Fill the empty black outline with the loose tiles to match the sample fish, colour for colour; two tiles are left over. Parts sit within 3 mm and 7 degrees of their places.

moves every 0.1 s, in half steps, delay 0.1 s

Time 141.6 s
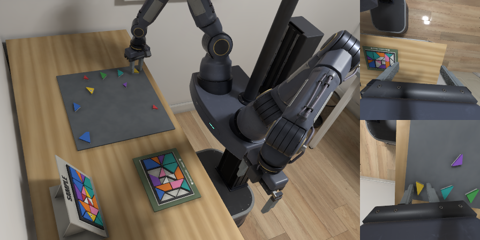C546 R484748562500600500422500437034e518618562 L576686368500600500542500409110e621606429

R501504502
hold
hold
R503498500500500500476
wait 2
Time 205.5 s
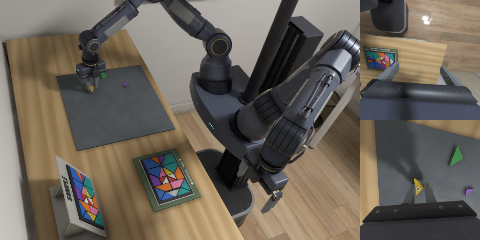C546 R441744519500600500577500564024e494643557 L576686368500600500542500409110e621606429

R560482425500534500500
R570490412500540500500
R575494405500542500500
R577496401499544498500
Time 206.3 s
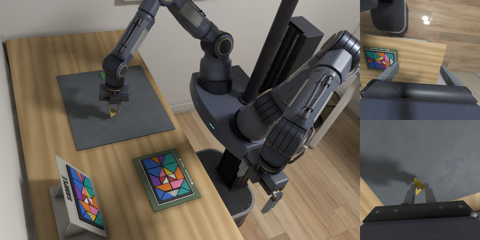C546 R471741479500600500600500508024e502632533 L576686368500600500542500409110e621606429

R577498404500544500500
R577498404499544498500
R577498404499544498500
R579498403500546500500
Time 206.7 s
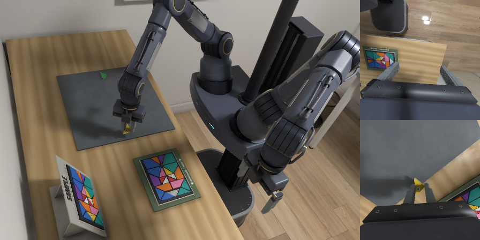C546 R487741458500600500597500475024e509632516 L576686368500600500542500409110e621606429

R577500404498544501500
R577500401498544501500
R575500405500544500500
R575502405499544498500
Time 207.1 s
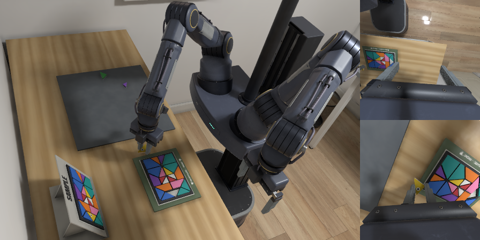C546 R504741436500600500583500444024e521634498 L576686368500600500542500409110e621606429

R577506404497544500500
R577510404498544501500
R574512406500544500500
R569512416499540498500
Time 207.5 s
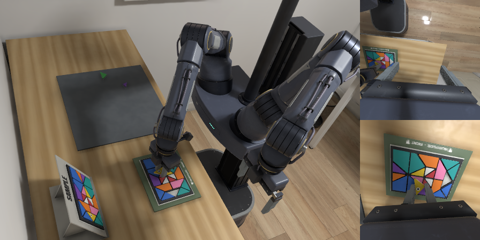C546 R520743414500600500559501419024e534643482 L576686368500600500542500409110e621606429

R557510430497532500500
R537508456498520501500
R520504480500512500500
R508502494
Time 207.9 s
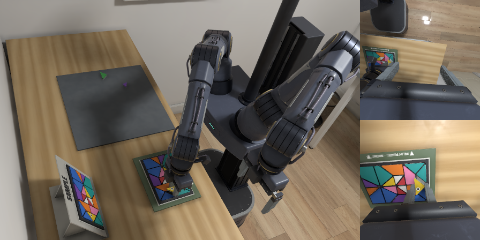C546 R531745400500600500541500409024e543654472 L576686368500600500542500409110e621606429

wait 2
R500498503
hold
R500502503
R501506502
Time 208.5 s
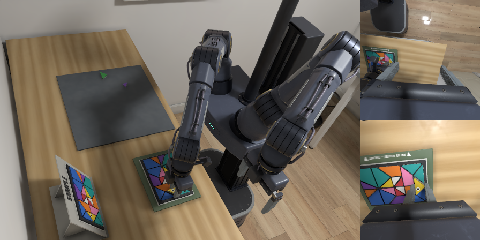C546 R531745400500600500540500408024e544656471 L576686368500600500542500409110e621606429

R501508502
hold
R501502504
R501502504
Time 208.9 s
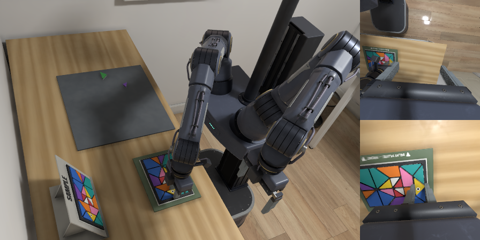C546 R531747400500600500540500408024e544657470 L576686368500600500542500409110e621606429

hold
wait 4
R501500504
hold
hold
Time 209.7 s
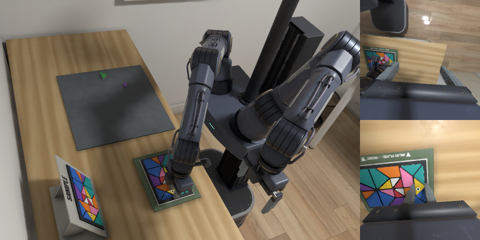C546 R531747400500600500540500408024e544657471 L576686368500600500542500409110e621606429

hold
R500500503500500500510
R500500503500500500506
hold
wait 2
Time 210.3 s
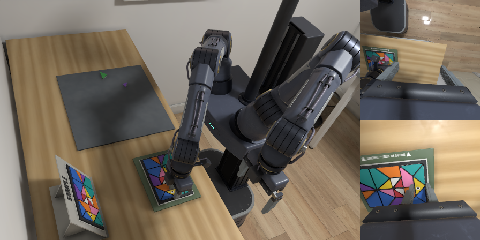C546 R531747400500600500540500408030e544657471 L576686368500600500542500409110e621606429

hold
R501492504
R499480506498500501540
R496462511498500501540
R489448521500500500540
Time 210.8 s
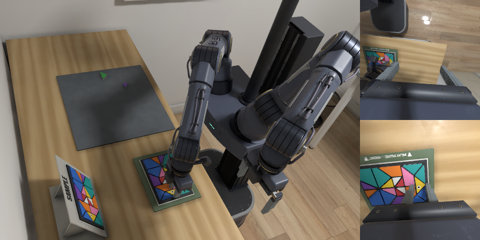C546 R531745401500600500540500408030e544655471 L576686368500600500542500409110e621606429

R473442549500500500540
R457446577500500500540e466422557
R447454595500500500540e459424568
R444462600500500500540
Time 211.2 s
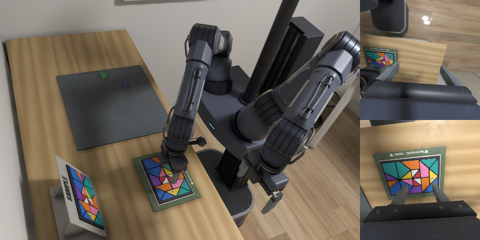C546 R524734413500600500540500408070e540641480 L576686368500600500542500409110e621606429

R444472597500500500540
R453482585
R469488560
R483494534
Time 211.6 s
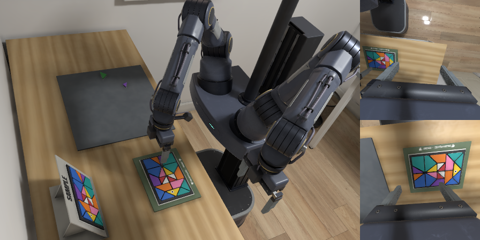C546 R512728432500600499540499408107e533628495 L576686368500600500542500409110e621606429

hold
R498498504
hold
hold
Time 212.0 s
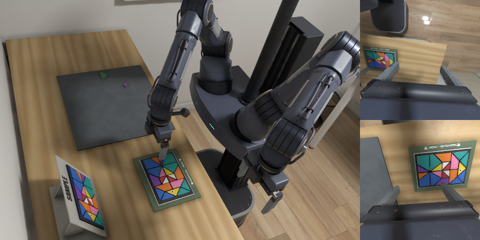C546 R511728435500600500540500408110e531626498 L576686368500600500542500409110e621606429

hold
hold
hold
hold
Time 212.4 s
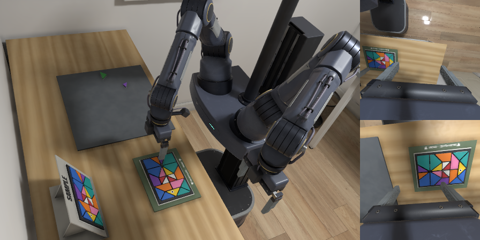C546 R511728435500600500540500408110e531626498 L576686368500600500542500409110e621606429

hold
hold
hold
hold
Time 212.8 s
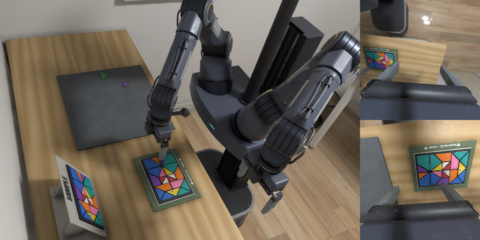C546 R511728435500600500540500408110e531626498 L576686368500600500542500409110e621606429

done
